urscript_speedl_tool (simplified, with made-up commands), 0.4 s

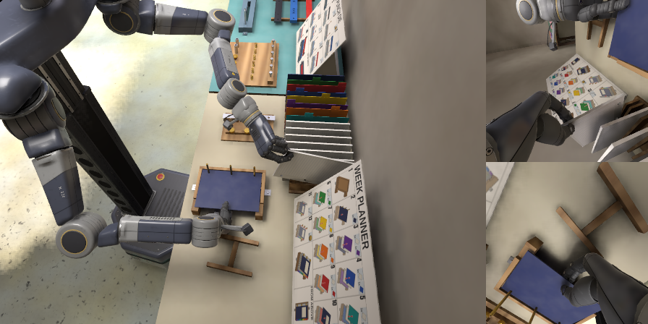R -95 910 428, 9 34 94, 0 94 -34, 0, tips 14 43 123, 23 57 123, 8 55 125, -10 43 56, -22 42 51. L 98 743 510, 86 50 -10, 11 0 99, 0, tips 16 -40 124, 21 -54 125, 9 -54 125, -10 -40 61, -21 -40 55. Base. Camera 956, -4 84 55, 100 5 0

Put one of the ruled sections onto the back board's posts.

right: speedl(in_tool([-0.002, 0.017, 0.007, -0.25, 0.02, 0.05]), a=5)
right: rq_move(255)
right: set_thumb([0.012, -0.052, 0.024])
right: set_index([0.002, 0.014, 0.005])
right: set_middle([0.005, 0.040, 0.022])
right: set_ring([0.000, 0.000, 0.000])
right: set_little([0.000, 0.000, 0.000])
left: speedl(in_tool([-0.210, -0.001, -0.121, 0.00, 0.00, 0.00]), a=5)
left: rq_move(255)
left: set_thumb([-0.002, 0.001, 0.001])
left: set_index([0.000, 0.003, -0.001])
left: set_middle([0.000, 0.000, 0.000])
left: set_ring([0.001, -0.002, -0.011])
left: set_little([-0.002, -0.001, -0.007])
set_base([0.000, 0.000, 0.000])
